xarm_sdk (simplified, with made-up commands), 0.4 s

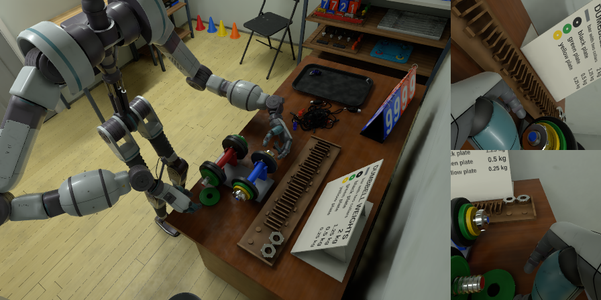R 458 -159 71, 4 55 -83, 93 -32 -17, 23, tips 21 28 153, 22 89 155, 9 55 93. L 612 225 86, 1 -100 -1, -84 -1 54, 42, tips 22 -15 153, 22 -101 155, 9 -54 93. Base. Camera 990 -549 1090, -42 50 -75, 82 56 -9
right.set_servo_cartesian([458.1, -159.0, 71.2, -168.4, -31.9, 65.0])
right.set_gripper_position(167)
right.move_thumb(21.2, 27.8, 152.9)
right.move_index(22.2, 88.6, 154.5)
right.move_middle(8.8, 54.7, 92.9)
left.set_servo_cartesian([612.1, 225.2, 86.5, 91.1, -57.6, -0.3])
left.set_gripper_position(302)
left.move_thumb(21.7, -14.9, 153.4)
left.move_index(21.6, -100.8, 154.7)
left.move_middle(8.8, -54.3, 92.8)
base.move(0.0, 0.0, 0.0)

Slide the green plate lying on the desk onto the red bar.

right.set_servo_cartesian([440.9, -120.1, 68.2, -179.8, -31.7, 75.5])
right.set_gripper_position(168)
right.move_thumb(21.2, 27.2, 153.0)
right.move_index(21.8, 88.2, 154.6)
right.move_middle(8.8, 54.2, 92.8)
left.set_servo_cartesian([612.0, 225.1, 86.6, 91.1, -57.6, -0.3])
left.set_gripper_position(305)
left.move_thumb(21.7, -15.0, 153.4)
left.move_index(21.6, -101.0, 154.7)
left.move_middle(8.8, -54.3, 92.9)
base.move(-0.1, 0.0, 0.0)
